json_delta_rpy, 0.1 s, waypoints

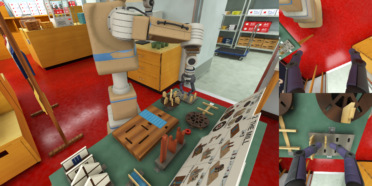R 426 -153 68, 0 0 -100, -49 87 0, 20, tips 0 -19 146, 0 18 146. L 318 317 363, 0 0 -100, -1 100 0, 126, tips 0 75 146, 0 -74 147. Base. Camera -70 -834 597, 20 81 -55, 96 -27 -4

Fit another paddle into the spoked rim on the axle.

{"right": {"position": {"x": 0.8, "y": -0.5, "z": -20.9}, "rotation": {"roll": 0.0, "pitch": -0.2, "yaw": 0.2}, "grip": 0.10, "thumb": {"thumb_x": 0.0, "thumb_y": 4.0, "thumb_z": 0.0}, "index": {"index_x": 0.0, "index_y": -4.0, "index_z": 0.0}}, "left": {"position": {"x": 0.1, "y": 0.6, "z": -0.2}, "rotation": {"roll": 0.1, "pitch": 0.0, "yaw": -0.6}}, "base": {"forward": 0.3, "left": -0.4, "turn_left": 0.0}}
